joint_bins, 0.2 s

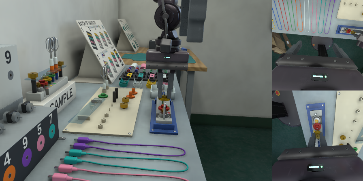R joints 90 35 -115 112 -66 -10 75, 388 -128 878, 0 1 -100, 100 -1 0, 14. L joints 153 18 -147 132 -33 29 -172, 366 131 1063, 0 0 -100, 0 -100 0, 110. Torso joints 786. Base. Camera 416 529 1082, 8 -95 -29, -100 -9 2

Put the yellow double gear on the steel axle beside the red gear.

124 127 126 124 132 125 125 24 128 128 128 128 128 128 128 255 128 128 128 128
